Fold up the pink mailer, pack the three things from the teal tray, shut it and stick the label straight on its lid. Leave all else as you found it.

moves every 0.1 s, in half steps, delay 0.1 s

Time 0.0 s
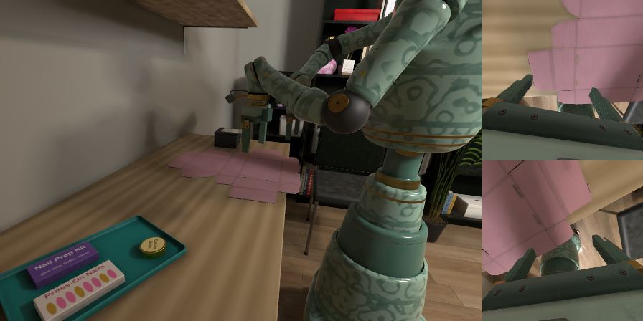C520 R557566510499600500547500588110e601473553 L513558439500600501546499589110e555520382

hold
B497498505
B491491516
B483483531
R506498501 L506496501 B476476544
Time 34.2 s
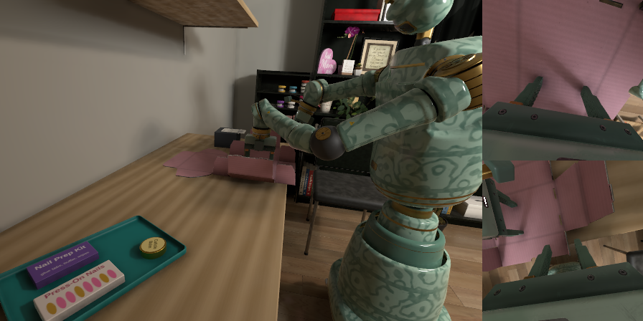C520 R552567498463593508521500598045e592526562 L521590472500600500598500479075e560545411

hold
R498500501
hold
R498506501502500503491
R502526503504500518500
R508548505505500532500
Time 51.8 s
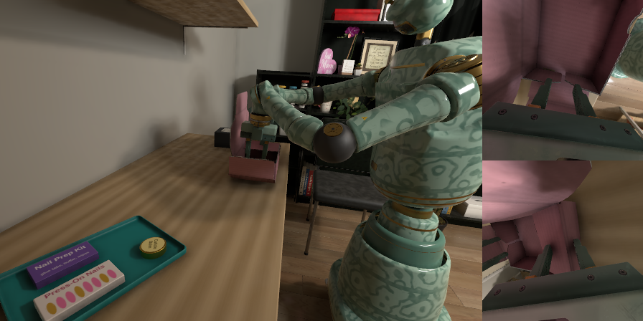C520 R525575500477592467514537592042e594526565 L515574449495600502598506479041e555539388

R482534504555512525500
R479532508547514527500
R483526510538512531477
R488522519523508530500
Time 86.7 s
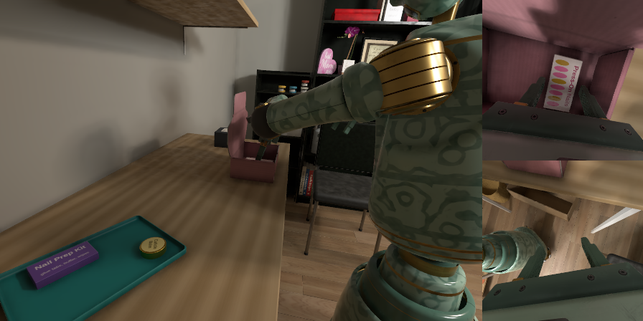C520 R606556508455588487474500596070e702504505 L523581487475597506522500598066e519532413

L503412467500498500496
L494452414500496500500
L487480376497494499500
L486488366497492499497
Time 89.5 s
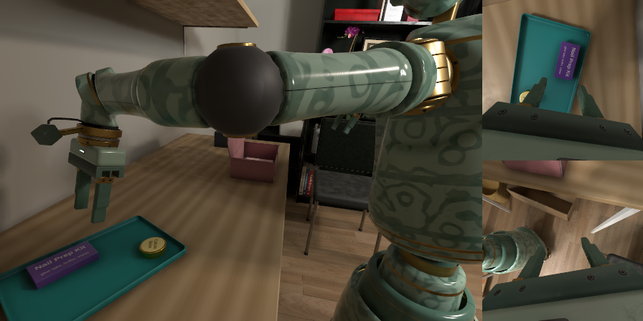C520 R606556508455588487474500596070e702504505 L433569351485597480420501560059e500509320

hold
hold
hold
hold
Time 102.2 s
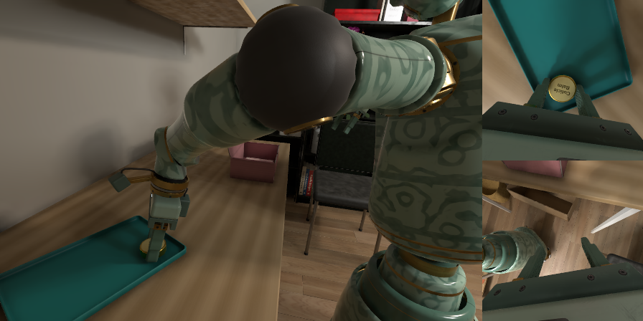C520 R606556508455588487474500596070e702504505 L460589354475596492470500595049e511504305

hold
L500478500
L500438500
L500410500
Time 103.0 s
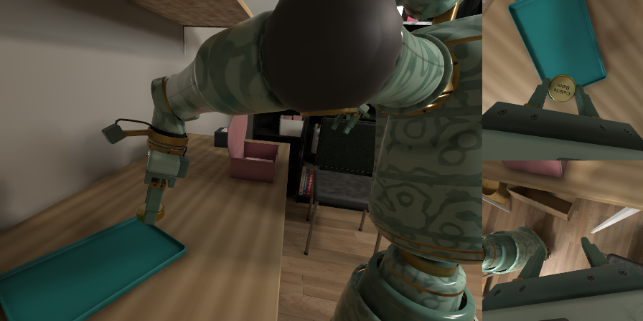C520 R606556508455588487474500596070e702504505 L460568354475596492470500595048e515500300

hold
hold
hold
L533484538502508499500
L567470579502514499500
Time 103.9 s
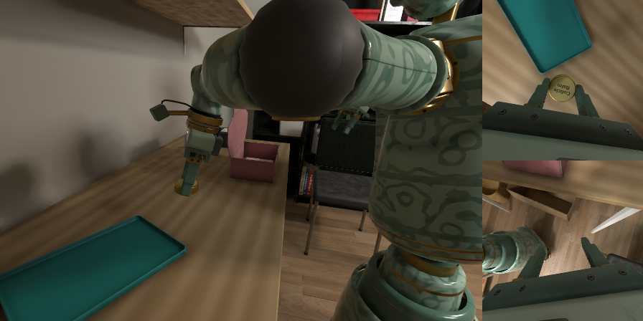C520 R606556508455588487474500596070e702504505 L476562373475597495482500598048e510502305

L581494598502520499500e448534579
L580498599502520499500e446530592
L578500600500522500500
L578500600500522500500
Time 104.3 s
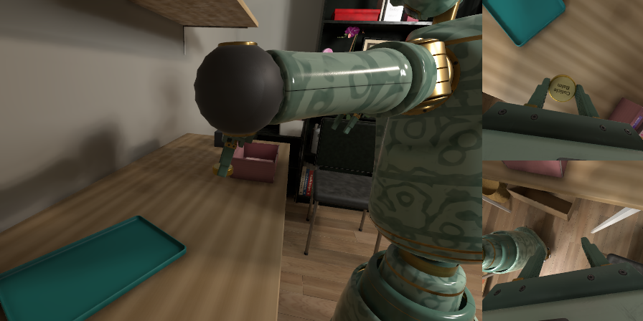C520 R606556508455588487474500596070e702504505 L494560394474597499498500600048e498509322

L575500599502522499500
L572500601502522499500
L560502602502516499500
L545502604502510499500
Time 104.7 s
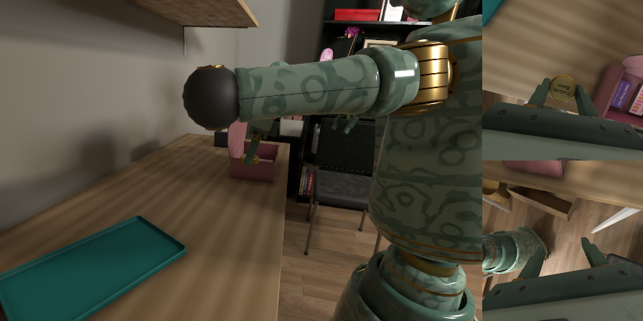C520 R606556508455588488474500596070e702504505 L510560416474597503515500599048e490514351

L534502608502506499500e512510615
L523504610502504499500e521514607
L511504610e527516598
L504506610503502501500e532518591
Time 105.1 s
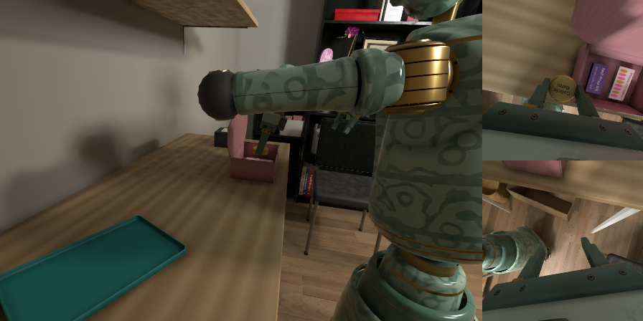C520 R606556508455588488474500596070e702504505 L518561440475597504520501598048e492515377

L502512607e539522582
L499524594e540530569
L494550560502502499500e533548538
L488572526e522560505
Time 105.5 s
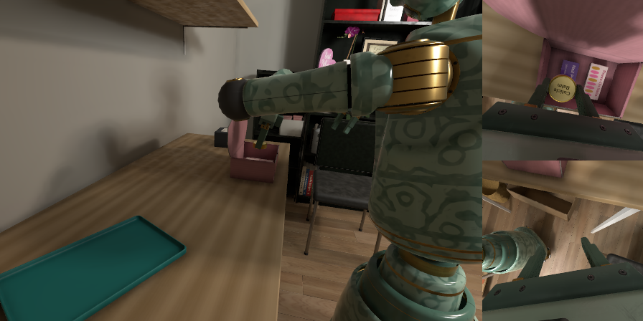C520 R606556508455588488474500596070e702504505 L519564463475597505521501598048e501519396

L489580505e517560490
L494574499e513554487
L496554498
L496530498
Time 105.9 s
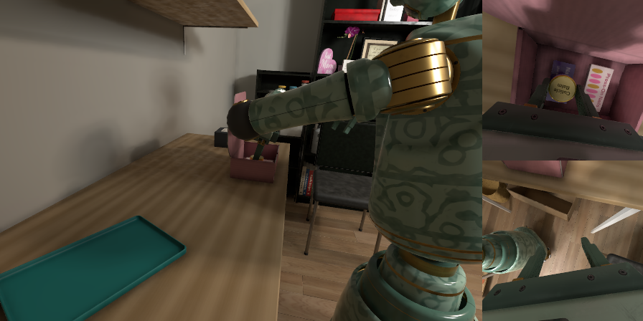C520 R606556508455588487474500596070e702504505 L518580467475597505522500598048e505532396

hold
hold
hold
hold
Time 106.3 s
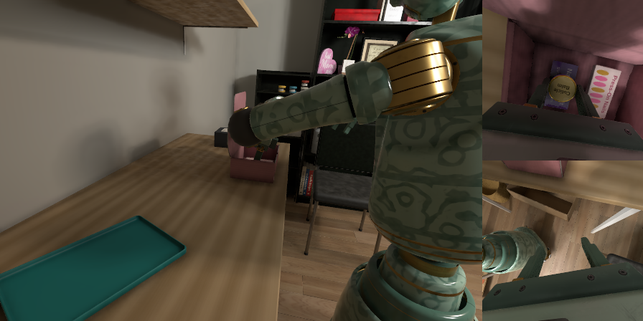C520 R606556508455588487474500596070e702504505 L518584467475597506522500598048e506534395

L499500498500500500512
hold
hold
hold
L504478500
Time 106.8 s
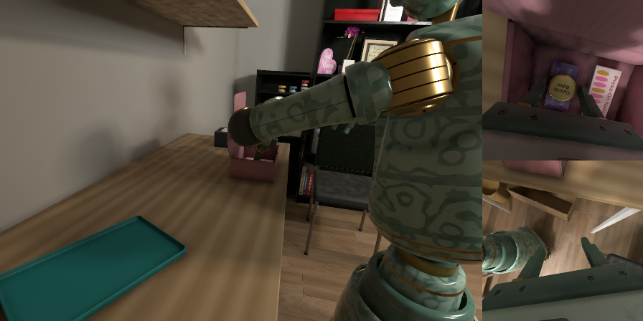C520 R606556508455588487474500596070e702504505 L517584466475597506522500598060e506534395

L506440499
L508416498
L508408498
L505420478500500500496
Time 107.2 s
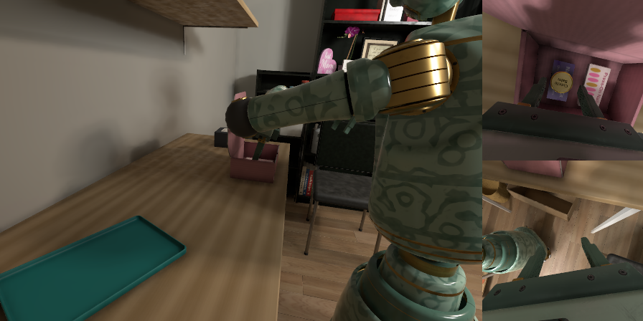C520 R606556508455588487474500596070e702504505 L519573466475597506522500598060e503527397

L499442442
L494460414500498500496
L494464405e465470428
L495462407497500499496
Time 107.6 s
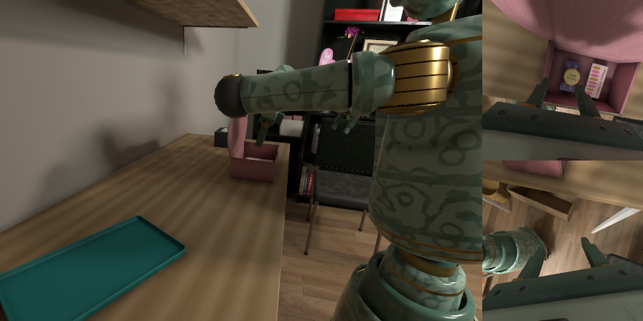C520 R606556508455588487474500596070e702504505 L519559455475596507522499598052e497515389

L495462407e472452423
L495464407497500499496e477444420
L496464406
L497470427499498498496
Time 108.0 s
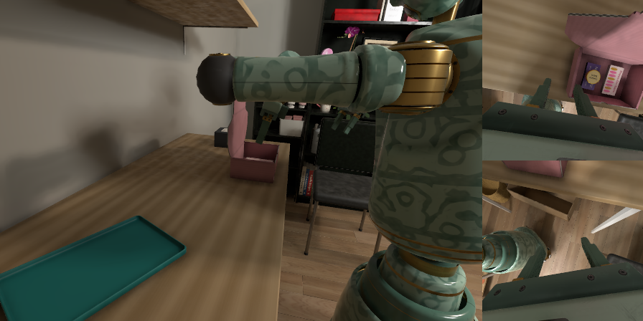C520 R606556508455588487474500596070e702504505 L518551435474596506522499597044e491506372

L499486463
hold
hold
hold
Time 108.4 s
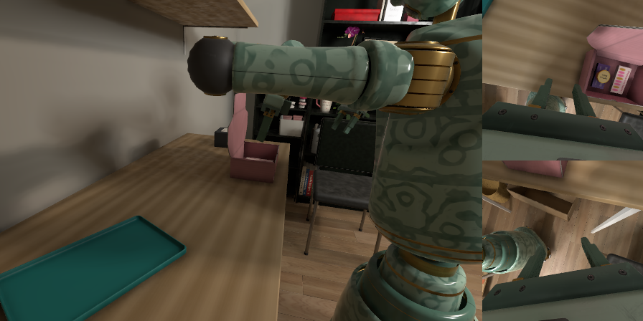C520 R606556508455588487474500596070e702504505 L517548425475597506522499598040e489502363

B500498502
B501492509
B501482519
B502473528
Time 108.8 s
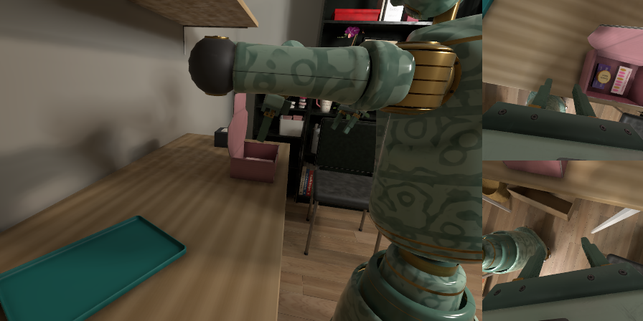C520 R605556509455588487473500596070e702504507 L517548425475597506520500598040e491502363

B503465537
B504458545
B505452552
B506447557
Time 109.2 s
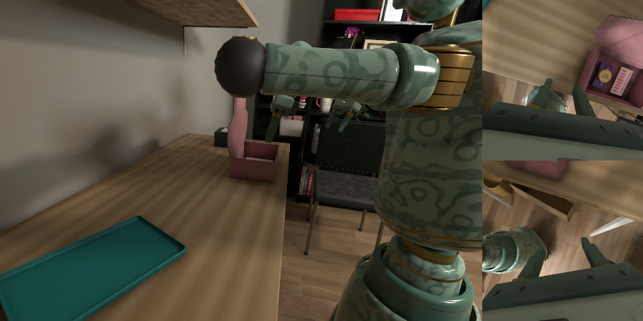C520 R601556517457588482462500593070e697504526 L523548424475597503510500600040e503502359

B506444560
B506443562
B506442563
L500500500 B506443561
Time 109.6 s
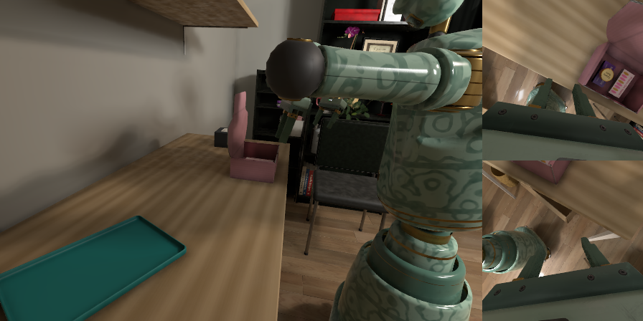C520 R592556530460588474446500584070e685504556 L532548425475597498491500600040e524502357

B506445558
B506448555
B505455549
B503462541
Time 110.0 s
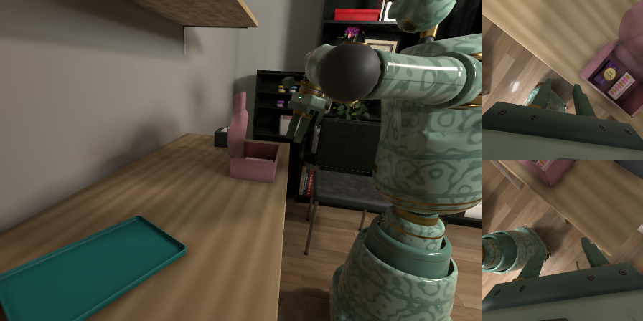C520 R581556541466588468432500573070e668504583 L541548427475597493473500596040e546502358

B502469533
B502477525
B501486515
hold
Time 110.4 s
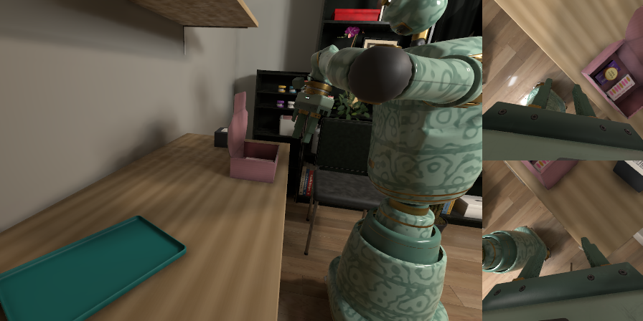C520 R573556546469588464424500565070e655504597 L546548428476597491463500593040e558502361

hold
hold
hold
R497498499500500500470 L497498499501504502500
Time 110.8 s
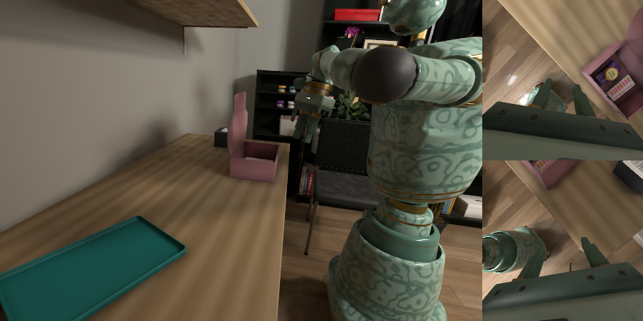C520 R573556546470588464424500565070e654504598 L546548428476597491462500593040e559502361

R478488495498496501500 L475492490503524505500
R458478488497490502500 L451486481508544509500
R447474486495488503500 L440484478509552511500
R447474486495490503500 L440484478510556513500
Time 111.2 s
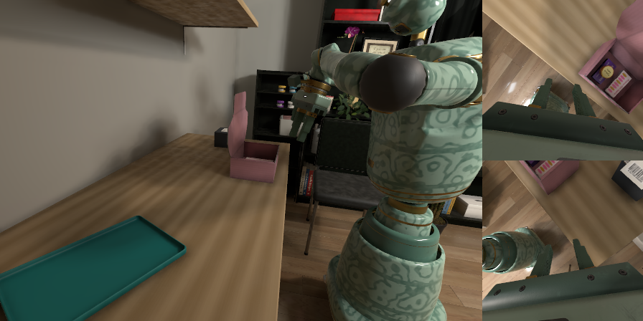C520 R568554545471588462421501562040e649505598 L541546426472596498479496598040e562506356

R449474486495490503500 L441482480510556513500
R449474486495488503500 L440482478510556513500e535538469
R448474488495490503500 L440484478510556513500e530534477
R448476488495490503500 L441484480508556514500e523526484
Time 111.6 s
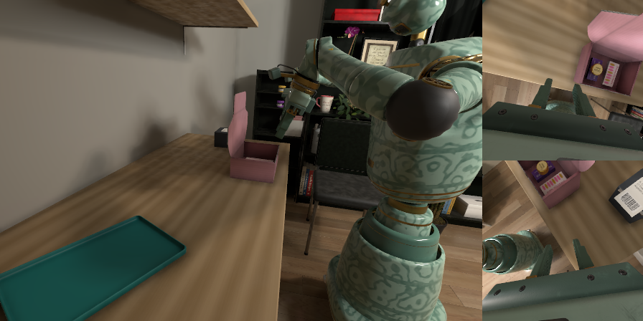C520 R556548542473585456416501555040e636507598 L527542422467593519522488597040e570515347

R448476488495490503500 L443484483508556514500e513522494
R447476486495490503500 L446488489510556513500
R447478486495488503500 L448492492510556513500
R447480486495488503500 L451494497508554514500
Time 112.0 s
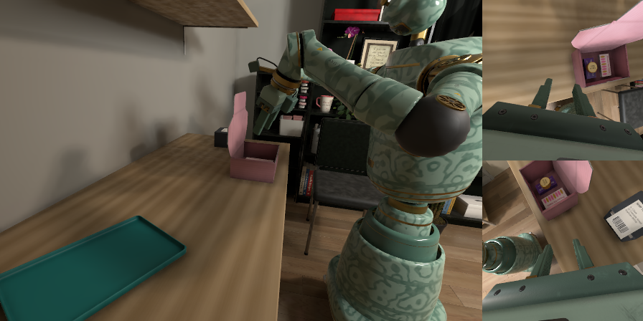C520 R544543539475583450412502548040e624508595 L514539418472587539561485578040e573521346

R444484485493488504500 L453496503508554514500
R444488485494488506500 L454498509508556514500
R444496485496486505500 L457504517510556513500
R444500485495486503500 L460508522510556513500
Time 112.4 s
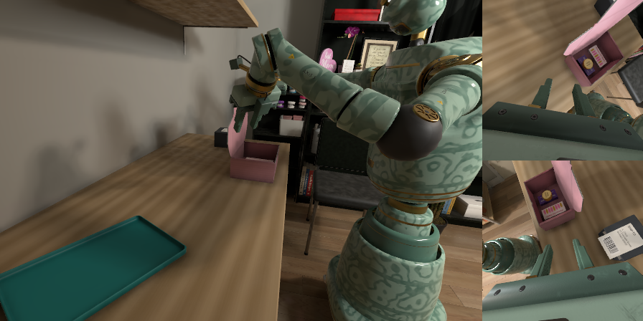C520 R532540536478580444408502538040e611509589 L503538418484582555588487545040e568524353

R444506485493486504500 L462510526508554514500
R446510484493486504500 L464512529508552514500
R451512485493488504500 L468510529509548511500
R459512487495490503500 L474508526506542510500
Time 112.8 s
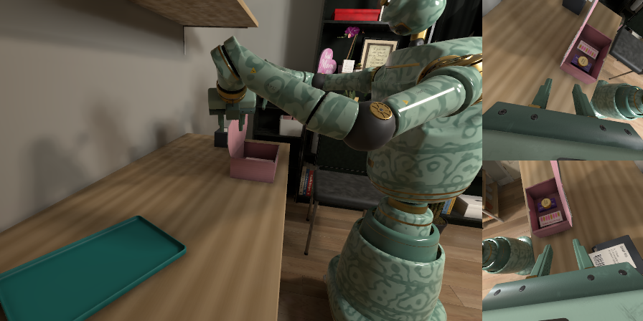C520 R519541533484577438404501527040e598511580 L494541424502576564600494504040e558524368

R473508491498494504500 L483506518502530508500
R485504495499496503500 L492502510500516504500
R494500499 L499498503501506502500
R499498498 L500498500
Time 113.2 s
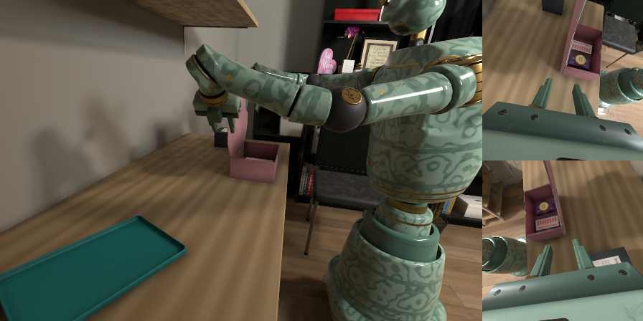C520 R512543531486575435402500521040e591512574 L490542428514574566598499480040e552519380

hold
L500500500498500501500
hold
L502498499
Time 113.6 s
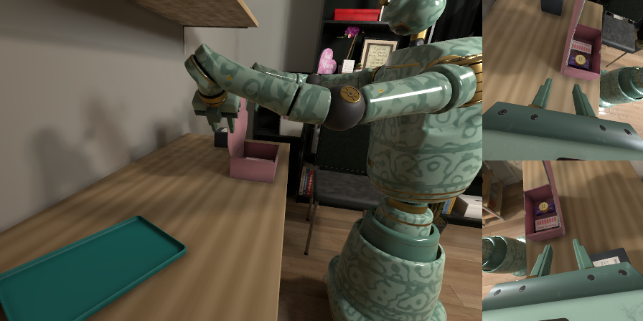C520 R512543531486575435402500521040e591512573 L490542428514574565598500479040e552518381

R501502494 L503502505
R493520466e492506491 L513520537
R487542437e483516480 L520540567
R487550437 L518550567
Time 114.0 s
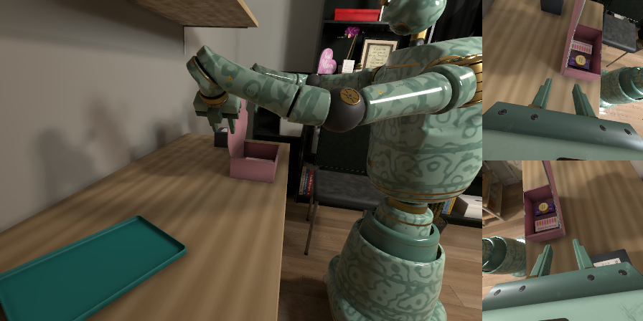C520 R511545528486575435402500521040e590513572 L491544432514575565598500479040e552521381

R491544451 L513544551
R496524474 L510524527
R500506493498500501460 L505506509501500502460
hold
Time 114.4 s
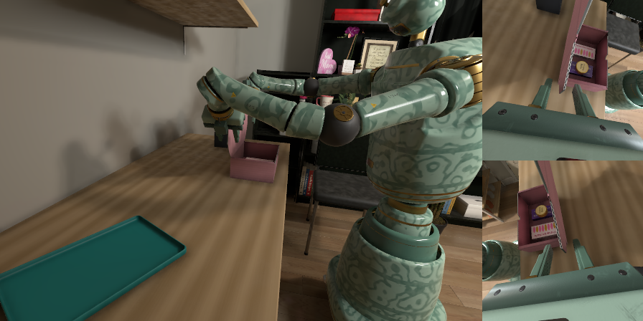C520 R509554517486575435402500521040e587517568 L494553443514575565598500479040e553528385

hold
hold
R503498501500504500500 L502498499500496500500
R510500496502526499500 L509498499500474500500
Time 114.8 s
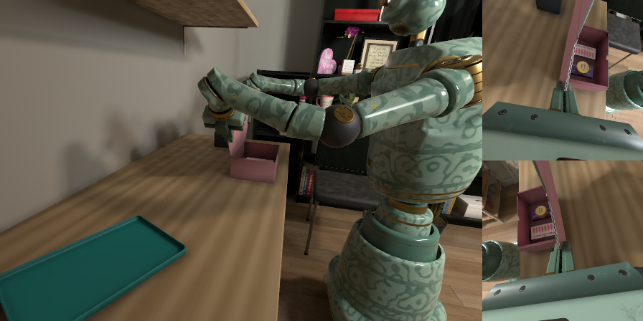C520 R509554517486574434402500521002e588518568 L494553443514575565598500479002e554529385

R519500493502550499500 L520500497500450500500
R526500489502560499500 L528498499500440500500e551554431
R525500487502562499500 L528498504500438500500
R521500485502562499500 L523498507500438500500
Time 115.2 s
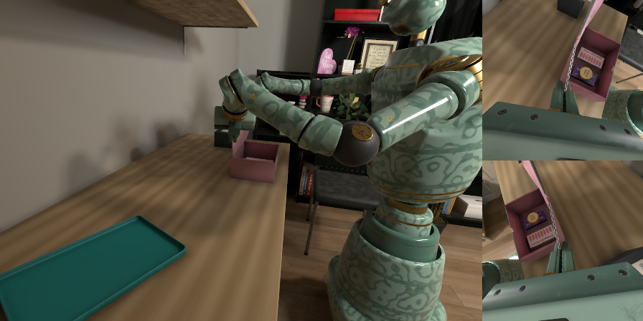C520 R512554516466574442414500550002e596518578 L497553443493575566599500510002e561537373

R518500484501560497500 L524498509500440500500
R516502481501560497500 L523498511500440500500
R514502480501562497500 L520498514500440500500e512516500
R510502478501562497500 L518498517500440500500
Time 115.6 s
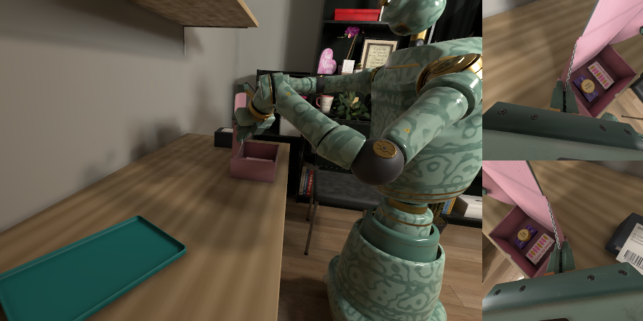C520 R516554512443574464446500584002e600514581 L502553444463574556583500555002e568542365

R505502478501562497500 L516498518500440500500
R503502477502562499500 L514500519500440500500
R501502478502562499500 L511500521500440500500
R498504478502562503500 L511502521502440503500
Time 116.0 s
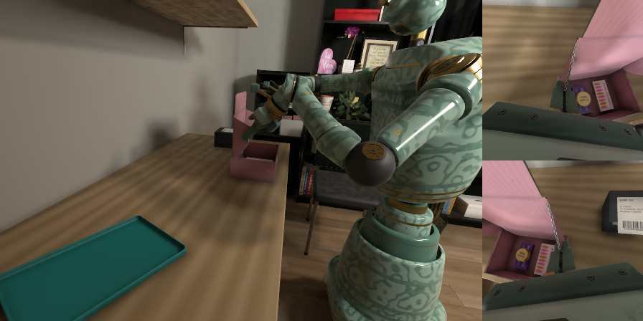C520 R518554507433574494491500600003e591513573 L506553448441574533549500587002e567545372

R500506481501556509500 L513502520504446510500
R509512488503534520500 L515508509505468520500
R516518495507512531500 L521514499507490531500
R522520498509502534500 L524518493508500535500
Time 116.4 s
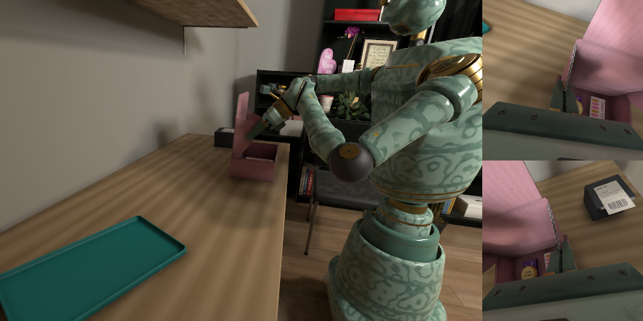C520 R519555502429568519528501596003e581514560 L509554452427568510514500599002e566550384

R521522499510500536500e507538496 L521518492508502535500
R519524500510500536500e506542491 L517522494507502538500
R517526501510502536500e507548489 L517524494507502538500
R516526499510502536500e512556485 L517524494507500538500
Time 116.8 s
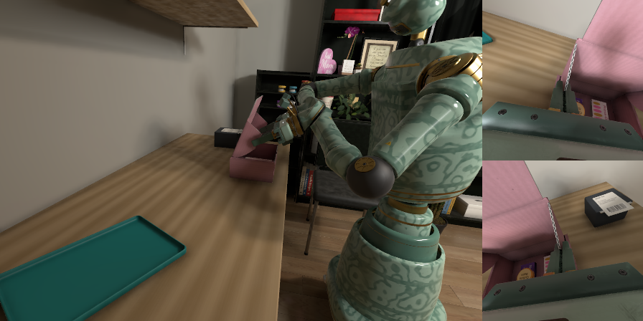C520 R523559501413545522526503597002e583522559 L513559451412544515515497599002e573554374

R514526501510502536500e520568487 L516524495507500538500
R513526502509502534500e526570489 L514526496507502538500
R508524502509502530500e527560490 L511528495507502534500
R507516503507502519500e519542493 L508518498505502520500
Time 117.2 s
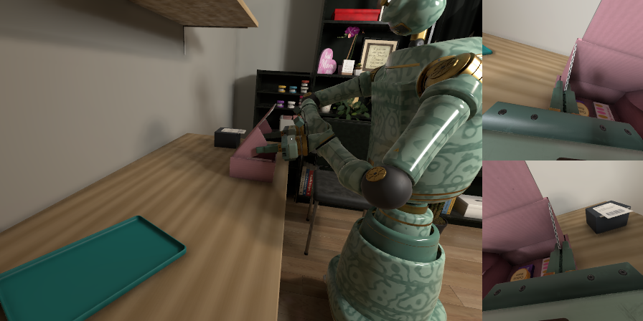C520 R526565501404518523524504597002e587535557 L516564450403517517517497599002e579557369

R504510502504502510500e512526497 L503508498502500508520
R499504503502502503500e508514498
L510502496
R500500500 L550504490
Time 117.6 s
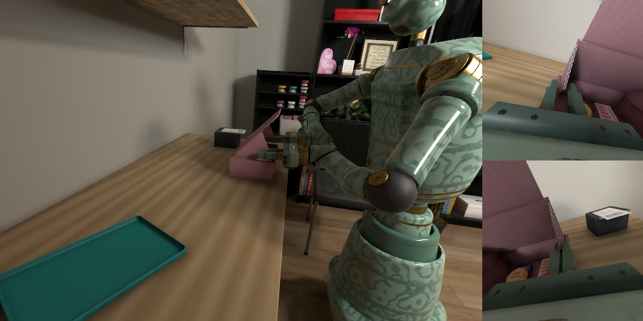C520 R527567501403508524524504597002e590541556 L517566450402507518517497598022e581558368

L585504481496502498500e536510471
L552490463484516489500e508462436
L498472447470528481500e481406404
L473462444462534476500e476374400
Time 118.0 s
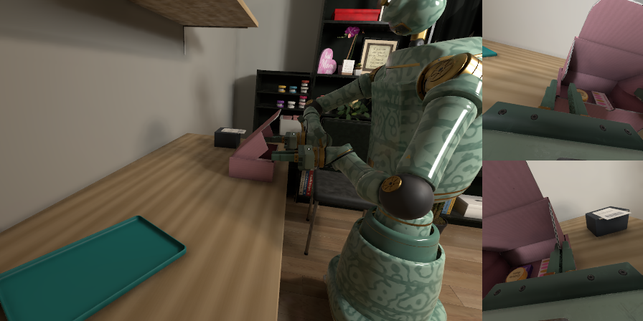C520 R527567501403508524524503597002e590542556 L529566445403511522522501597022e585556361

L474458450461536475540e484366413
L480456463461536475540
L481456477463534474536
L482454490463534474500
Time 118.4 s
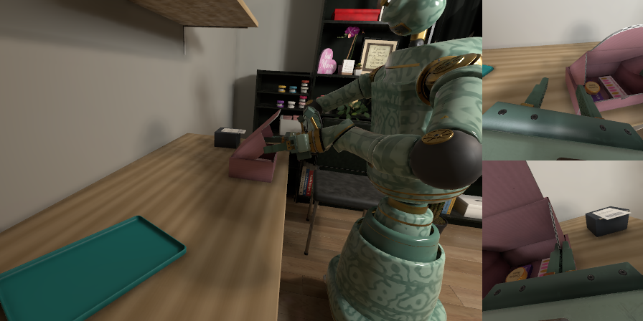C520 R527567501403508524524503597002e590542556 L523557435416537540549522584062e582529342

L483452496461536475500
L485452498462536476500
L486452499464534475500
L487452501463534474500
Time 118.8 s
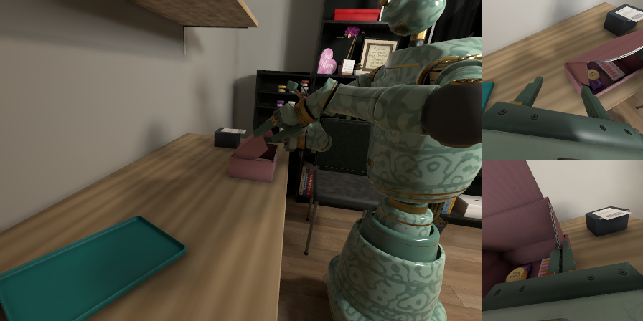C520 R527567501403508524524503597002e590542556 L519547433437563545574531560075e578512340

L488454503460536473500
L492460510463536474500
L494462518463536474500
L497462530461536475500
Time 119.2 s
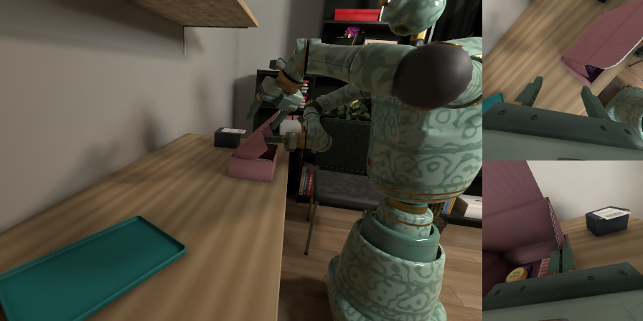C520 R527567501403508524524503597002e590542556 L516537434462585537592528529075e568501349

R501498502 L500462547461534475500
L506470571462534476500
L514480592464534475500
L519492603470528481500
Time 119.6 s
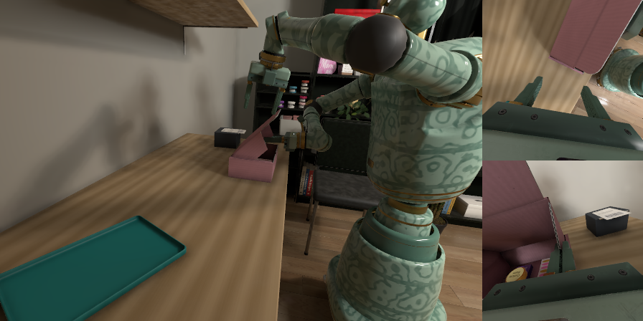C520 R527567501403508524524503597002e590542556 L516529444487598516599513496075e555489372

L522502604478520488500
L520512593489510493500
L517516581
L513512555
